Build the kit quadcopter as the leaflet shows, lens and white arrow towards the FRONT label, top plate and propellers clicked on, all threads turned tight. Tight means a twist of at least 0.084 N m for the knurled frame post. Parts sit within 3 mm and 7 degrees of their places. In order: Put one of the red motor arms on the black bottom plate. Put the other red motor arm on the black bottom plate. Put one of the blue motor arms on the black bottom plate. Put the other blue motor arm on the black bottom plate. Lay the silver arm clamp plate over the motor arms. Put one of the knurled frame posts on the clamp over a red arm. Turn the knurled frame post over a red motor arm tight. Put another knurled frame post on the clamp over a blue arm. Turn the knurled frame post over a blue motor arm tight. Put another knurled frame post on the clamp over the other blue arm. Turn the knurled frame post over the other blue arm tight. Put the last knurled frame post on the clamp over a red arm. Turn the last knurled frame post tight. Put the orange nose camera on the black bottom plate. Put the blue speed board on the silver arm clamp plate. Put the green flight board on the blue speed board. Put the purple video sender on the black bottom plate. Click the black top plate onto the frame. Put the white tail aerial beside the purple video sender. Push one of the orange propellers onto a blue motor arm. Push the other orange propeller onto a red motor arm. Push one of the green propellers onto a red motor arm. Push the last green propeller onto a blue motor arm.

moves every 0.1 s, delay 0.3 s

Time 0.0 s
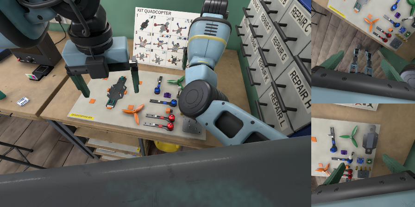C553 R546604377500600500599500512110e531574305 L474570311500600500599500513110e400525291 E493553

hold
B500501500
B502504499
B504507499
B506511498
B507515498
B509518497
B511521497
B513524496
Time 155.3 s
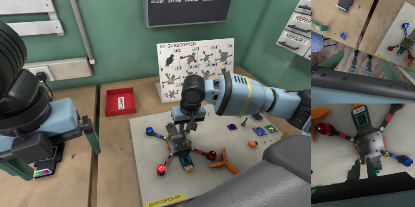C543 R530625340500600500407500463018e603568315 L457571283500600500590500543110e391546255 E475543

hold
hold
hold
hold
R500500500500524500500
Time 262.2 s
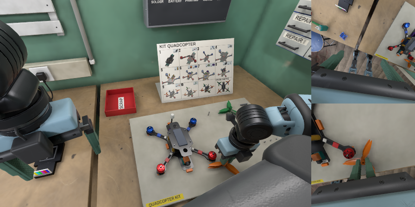C543 R563628310500600500597500523013e634551289 L457571284500600500590500543110e391546255 E475543

R496476510500503500500
R492473520500507500500
R486479532500509500500
R482487542500510500500
R480493547500510500500e475525528
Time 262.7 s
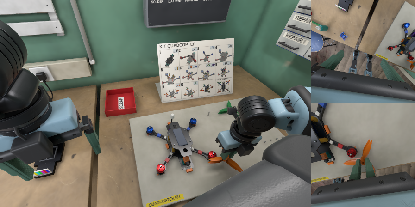C543 R562619315500600500598500519013e633550290 L457571284500600500590500543110e391546255 E475543

R480497549500510500500e473522528
R480500549501511500500
R480502547501511500500
R480503547501510500500
R482507543501509500500
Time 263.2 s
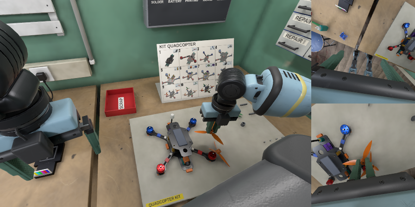C543 R552616339500600499600500500013e620563304 L457571284500600500590500543110e391546255 E475543

R488511531501507499500
R493513517501504499500
R498509507501502500500
hold
hold
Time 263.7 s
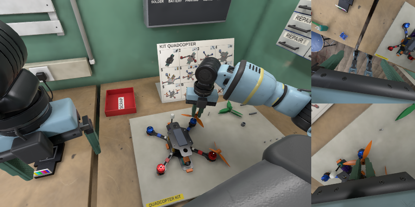C543 R544619357501600500599499485013e606570313 L457571283500600500590500543110e392546255 E475543

hold
R500502500500497500500
R500503500500494500500
R500505500500495499500
R500506500
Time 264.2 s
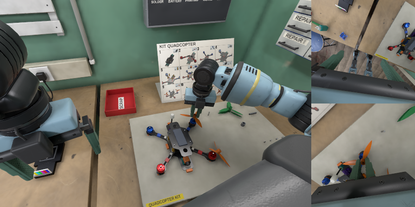C543 R544621358500600500599500486013e606571313 L457571284500600500590500543110e391546255 E475543

R500507499
R500507500
R500505500
hold
hold
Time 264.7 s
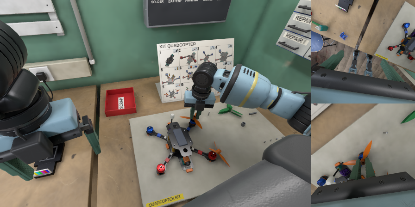C543 R544624358501600500600499491013e605572313 L457571284500600500590500543110e391546255 E475543

R500504500
R500507500
R500511500
R500515500
hold
hold
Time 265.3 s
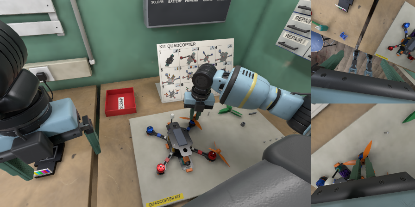C543 R544625359501600500600499491013e605572313 L457571284500600500590500543110e391546256 E475543

R500510500499500500500
R500505500
R500501500
R500498500
R500497500
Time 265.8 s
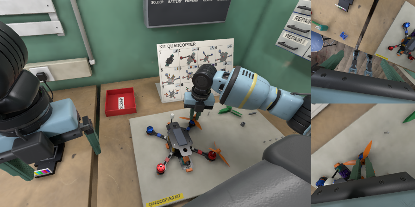C543 R544625358501600501600499491013e606572313 L457571284500600500590500543110e391546255 E475543

hold
hold
hold
R500501500
R500502500500500500510
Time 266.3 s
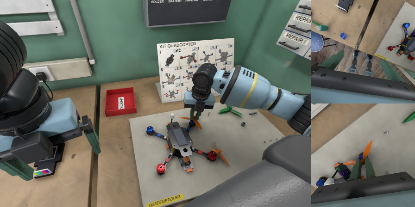C543 R544624358501600500600499491013e606572312 L457571283500600500590500543110e391546255 E475543

R500502500500500500509
hold
hold
R500499500
R500491500500501501500
R502483497499503503505
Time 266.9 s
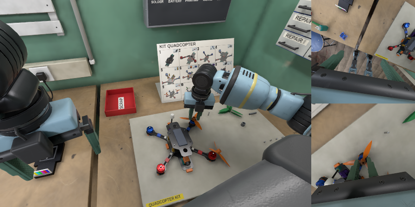C543 R544625358501600500600499491022e605572312 L457571284500600500590500543110e391546255 E475543

R510482483496511509500e526486487
R518485469493521517500e546478471
R524491459490526520500
R526494456488526521500
R526498455485526521500
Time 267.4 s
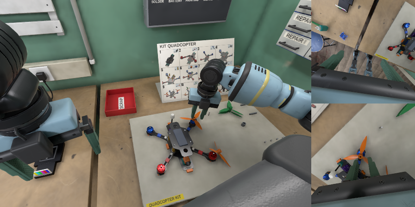C543 R548618351487599496596512474027e616566306 L457571283500600500590500543110e392546255 E475543

R525499457483525520500
R524505459482524519500
R523510463482522518500
R517514476485517514500
R509515489489511509500
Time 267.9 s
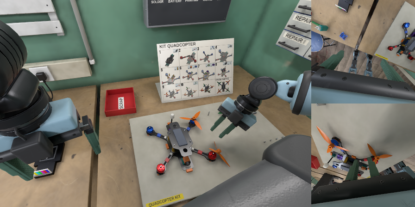C543 R560617328449585486565528429027e637541283 L457571284500600500590500543110e391546255 E475543

R503511496494505504500
hold
hold
hold
R495503499
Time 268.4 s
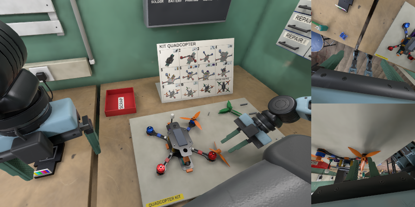C543 R565623321434573484547523415027e638536280 L457571283500600500590500543110e391546255 E475543

R491506497500500499500
R490508497
R492508498501500499500
R493508498
R495506498
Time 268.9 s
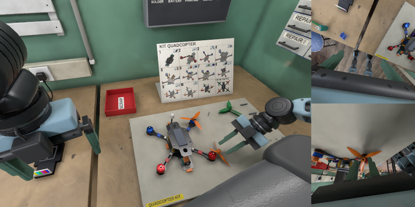C543 R562625320435574484547523415027e638538281 L457571284500600500590500543110e391546255 E475543

R497504499
hold
hold
R500500500500500500472
hold
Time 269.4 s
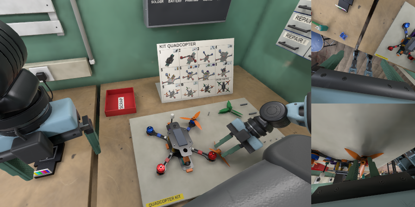C543 R560627320435574484547523415027e637541282 L457571284500600500590500543110e391546255 E475543

hold
hold
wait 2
R500492500
R499483500500499499500
R493474498504496496500
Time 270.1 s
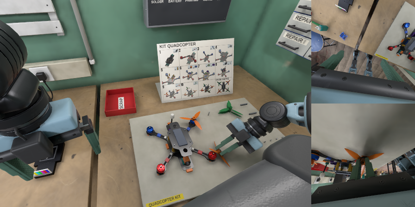C543 R560627320435574484547523415013e637541282 L457571284500600500590500543110e391546255 E475543

R484471495508493492500
R471476491510490489500
R460484488511487487500
R455491487511487487500
R454496488511487487500e476566535
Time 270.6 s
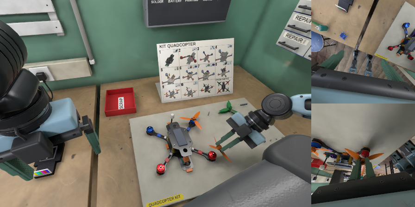C543 R555616318443581486556525421013e637537282 L457571284500600500590500543110e391546255 E475543

R454499489510487486500e459568545
R453501489510487485500e442559551
R453503488509486485500e429550550
R453504487508485485500e421540544
R455508486506485485500e418528536
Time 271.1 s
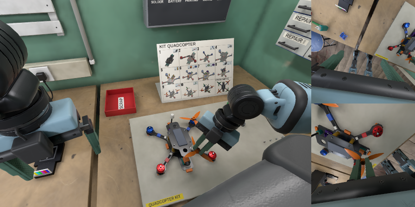C543 R531613312468594492579521443013e620567302 L457571284500600500590500543110e391546255 E475543

R459510487505486486500e425510529
R473514491504490489500e449502518
R487514496502494494500e474498508
R496510498500497498500e492498503
hold
